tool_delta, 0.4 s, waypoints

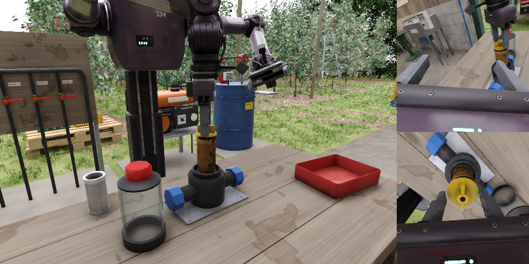R 16 150 565, 0 100 0, -11 0 -99, 56. L 208 48 732, -32 14 -94, -85 39 35, 110. Base. Camera 362, 0 28 96, 100 2 0

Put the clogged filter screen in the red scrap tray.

R500501500500500500450 L499500499500500500500 B500500500
